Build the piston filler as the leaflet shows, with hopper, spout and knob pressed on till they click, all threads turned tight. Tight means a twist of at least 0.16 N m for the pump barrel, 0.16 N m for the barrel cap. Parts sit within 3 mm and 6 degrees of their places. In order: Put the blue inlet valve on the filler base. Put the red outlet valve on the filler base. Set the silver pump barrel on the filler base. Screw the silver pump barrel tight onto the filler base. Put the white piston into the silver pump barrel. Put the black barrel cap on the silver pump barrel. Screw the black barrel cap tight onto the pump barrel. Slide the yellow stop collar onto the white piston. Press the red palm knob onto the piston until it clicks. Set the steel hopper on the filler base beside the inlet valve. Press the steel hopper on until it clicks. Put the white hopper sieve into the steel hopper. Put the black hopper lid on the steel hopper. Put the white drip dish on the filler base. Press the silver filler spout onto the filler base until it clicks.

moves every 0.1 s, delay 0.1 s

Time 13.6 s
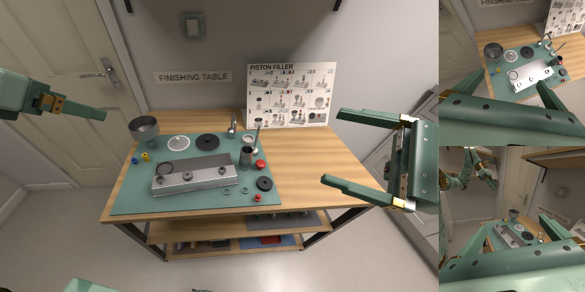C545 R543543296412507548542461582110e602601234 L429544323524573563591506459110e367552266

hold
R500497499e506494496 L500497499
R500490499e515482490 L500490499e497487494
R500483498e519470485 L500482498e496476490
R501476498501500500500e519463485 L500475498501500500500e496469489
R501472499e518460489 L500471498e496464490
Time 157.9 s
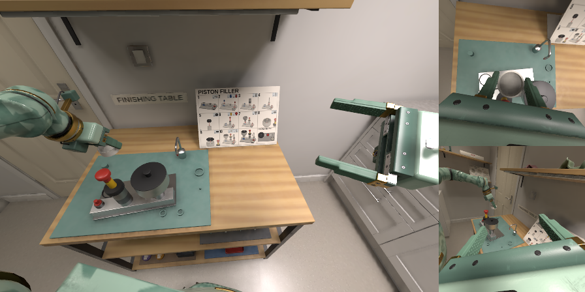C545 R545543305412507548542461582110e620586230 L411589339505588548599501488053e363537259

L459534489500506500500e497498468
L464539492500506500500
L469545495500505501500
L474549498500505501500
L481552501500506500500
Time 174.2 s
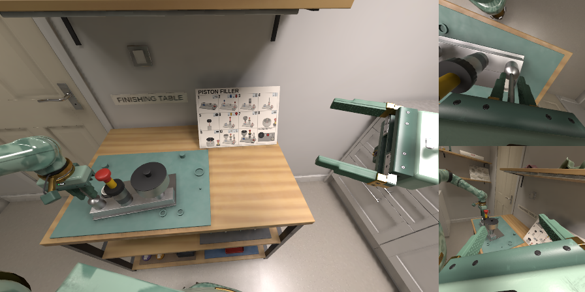C545 R545544305412507548542461582110e620586230 L389625315499600499402499481026e363541254

L500470499
L501462499e500501489
L498460494e499503484
L494462484e498504475
L490472470500500500520
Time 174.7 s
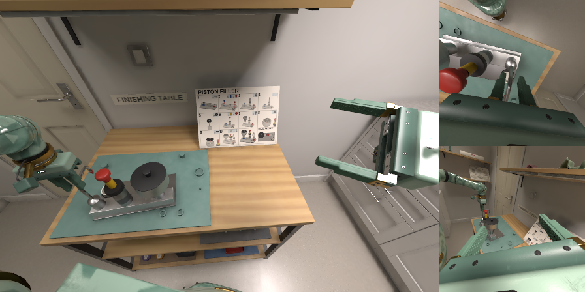C546 R545544305412507548542461582110e620586230 L389607313499600500402499481026e362541248

L486488459
L485501460499500500540
L489508470499500500540e505504466
L494508482499500500534e504505481
hold
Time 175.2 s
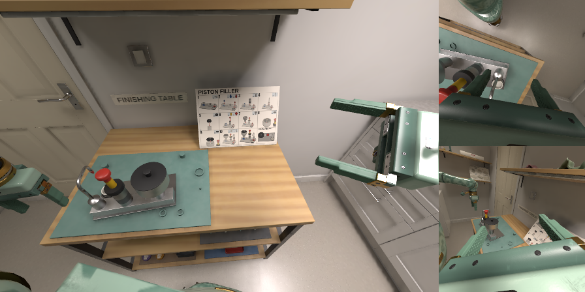C545 R545543305412507548542461582110e620586230 L383604296499600500402499481100e364543228

L499501497
L500500499
hold
hold
hold
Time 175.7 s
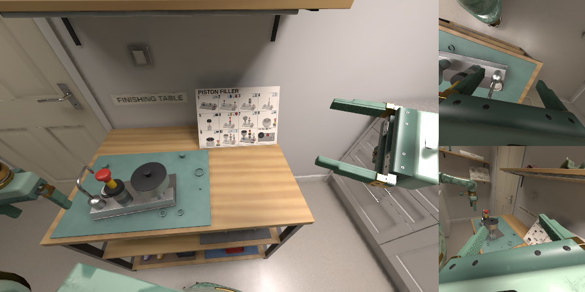C545 R545544305412507548542461582110e620586230 L382605295499600499402499481110e364544226

hold
hold
hold
hold
hold
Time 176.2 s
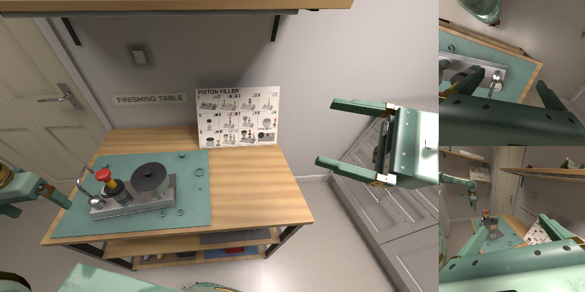C545 R545544305412507548542461582110e620586230 L382605295499600499402499481110e364544226

done
